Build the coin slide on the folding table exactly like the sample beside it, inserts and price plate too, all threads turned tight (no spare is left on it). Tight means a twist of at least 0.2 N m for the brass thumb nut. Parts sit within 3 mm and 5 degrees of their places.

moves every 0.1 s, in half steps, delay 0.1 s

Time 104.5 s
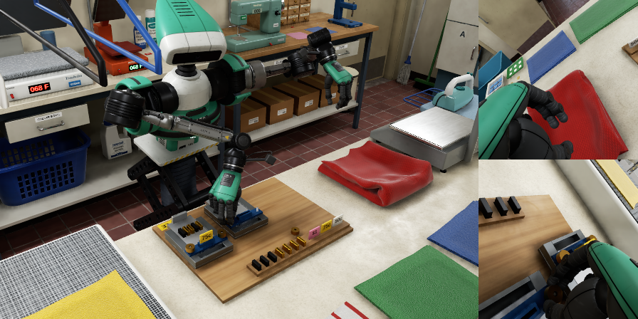C530 R499706520500600501461501408015t515529624i524558625m507561625r490540564l479539558e427632539 L585656613500600500433500575024t515472624i524434625m507434625r490460566l478461560e567652705

R498498501500528500500i498492497r500500497l501501497
R498498501498528501500t503520494i498491497m499489496
R498498501498528501500t505523492i498490496m500487494r500500497l500500498
R498498501500528500500t506524492l500500498
R497498500500528500500m499486494r500501497l500500498
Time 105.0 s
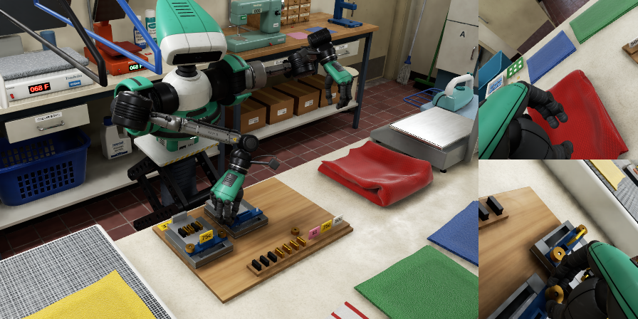C530 R499706519500600500443500418015t512529624i524557625m507562625r490540560l479540554e432633540 L585656613500600500433500575024t515472624i524434625m507434625r490460566l478461560e567652705

R497498502500526500500l500501498
R497498502500516500500t509524491
Rm498485493r500501499l500501499
hold
hold
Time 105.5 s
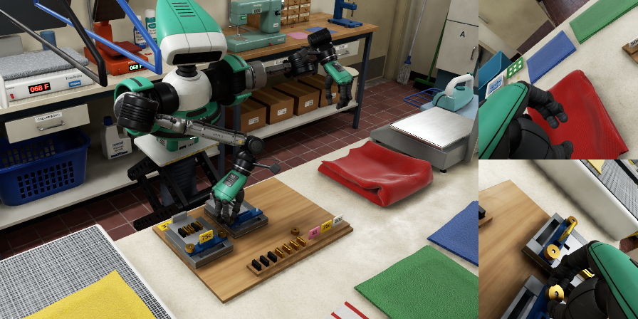C530 R499706520500600500430500429014t511530623i524557624m505562625r490541557l478541551e435634540 L585656613500600500433500575024t515472624i524434625m507434625r490460566l478461560e567652705

R497498500500510500500t511523492r500501499l500501500
R497498500500520500500
R497498500500524500500
R497498500500524500500
R496498501500524500500
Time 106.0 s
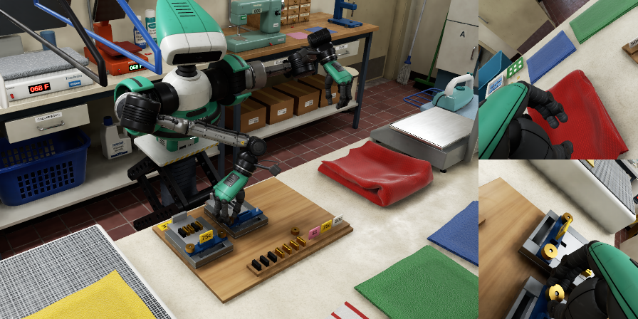C530 R499706519500600500422500437014t511530623i524556624m505561625r490542556l478542551e437635540 L585656613500600500433500575024t515472624i524434625m507434625r490460566l478461560e567652705

R496498501500526500500t513524491r499501500e516500505
R496498501500526500500
R498496501500524500500
R498498501500516500500
hold
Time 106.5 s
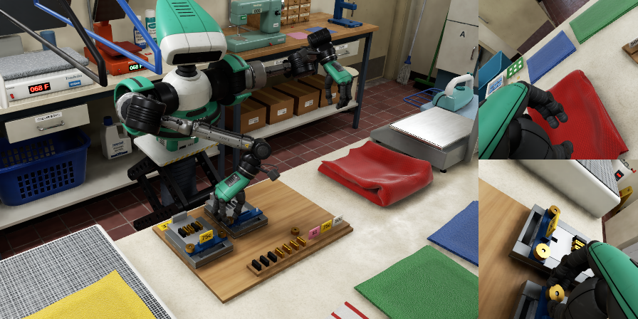C530 R499706519500600500411500454014t511530623i524556624m505562625r489543556l478542551e440636541 L585656613500600500433500575024t515472624i524434625m507434625r490460566l478461560e567652705

hold
R498498501500496500500t511518494i498493497m501489495
R498498501500490500500t504506499i499498499m500496499
R498496501t495499500i500501500m499500500
Rt492497500i500502500m499501500
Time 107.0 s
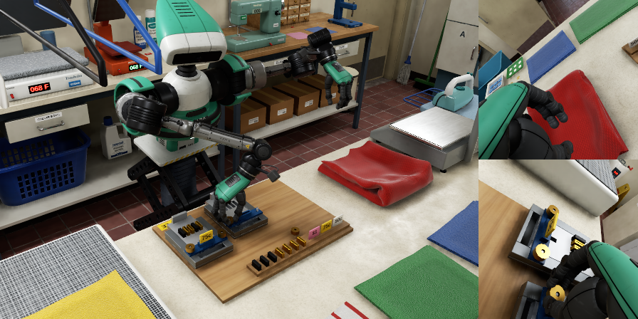C530 R499706519500600500412500452013t518531623i524556624m505562625r489543556l478542551e440636541 L585656613500600500433500575024t515472624i524434625m507434625r490460566l478461560e567652705

R497494502t494497499i500503500m500502499
R497494502t497498499i500503500m500502499
R498490501t498497499i500504500m500504500
R500488500500496500500t499497500i500503500
R500490500500484500500t500499500i500503500r500500501l500500501
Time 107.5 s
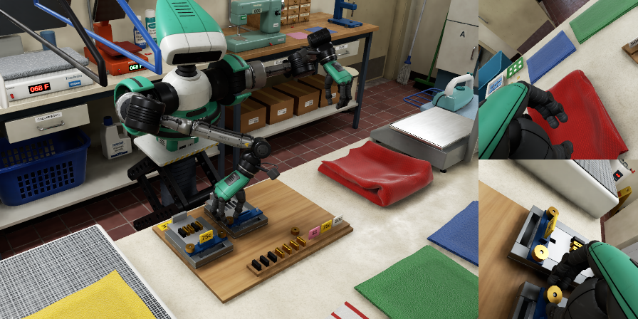C530 R498705519500600500413500451023t511525623i524561624m504566625r489543556l478542551e439635541 L584656614500600500433500575024t515472624i524434625m507434625r490460566l478461560e567652705

R500494500500468500500t502501501i500505501m501501500r500498503l500498503
R502496499500444500500t503502501m502500500r500499503l501497505
R502498499499424498500t503501501i500503501m502500500r500498506l501499504e452482494
R500500500500420500500i500502500r500500504l500501503
R501498502500428500500r500501503l500500503
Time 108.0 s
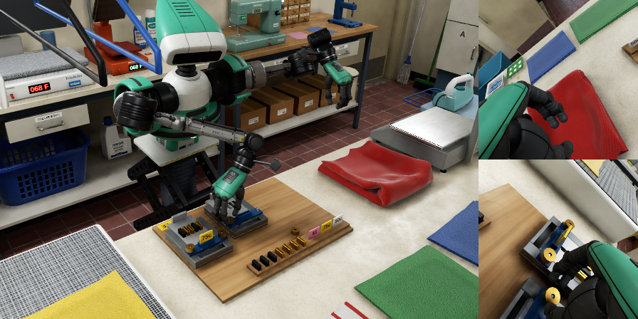C530 R499704519500600500442500419026t514526624i524567625m506567625r490541562l478540556e430632540 L585656613500600500433500575024t515472624i524434625m507434625r490460566l478461560e567652705

R501498502500456500500t501500500r500500502l500500502
Rr500500502
R500500500500498500500l501500501
Rr500499501
hold
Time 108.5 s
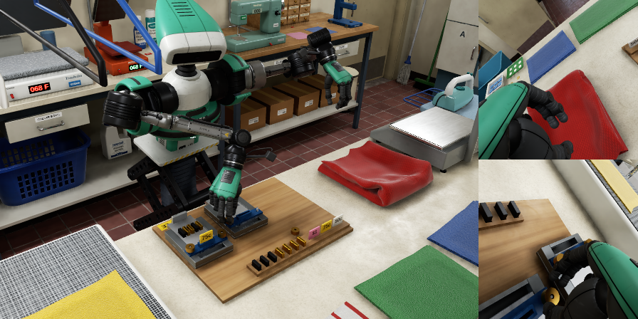C530 R499704519500600500465500406027t515526624i524568625m506567625r490541565l478540559e425632539 L585656614500600500433500575024t515472624i524434625m507434625r490460566l478461560e567652705

R497504500r500499501l500499500
R496508501t500502500i499498500m500498500
R497510502t500504500i499496500m500495500
R498508501e501496502
R500508500t500499500i500496500m500495500
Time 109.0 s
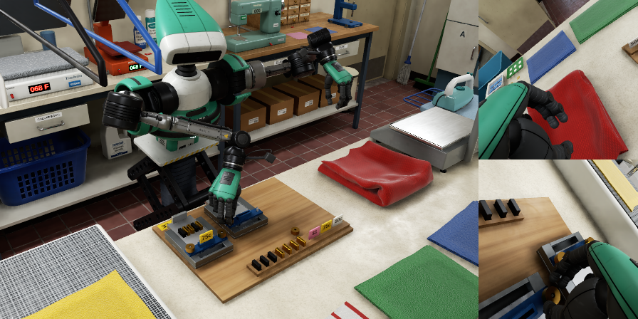C530 R499705520500600500465500406022t515527624i523564625m506563625r490540566l478539559e425632539 L585656614500600500433500575024t515472624i524434625m507434625r490460566l478461560e567652705

R500506500t500498500i500496500m500495500
Ri500496500m500495500
Ri500496500m500501500
Ri500496500
Ri500496500
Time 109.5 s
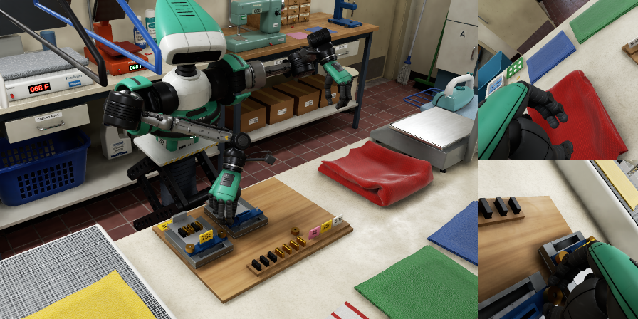C530 R499706519500600500465500406021t515525624i524559625m506562625r490540566l478539559e425632539 L584656613500600500433500575024t515472624i524434625m507434625r490460566l478461560e567652705

Rt500505499i500499499m500497499l501500500
Rt501512498i499496498m500493498r500501498l501500498
R498500501502504499500t501513497i499495498r500500497
R498500501500510500500t501515496i499493497m499493497r500500497l501500497
R500500500500518500500t501516495i499492497m499491496r500500497
R500500500500524500500t501517495i498491497r500500497l501501498
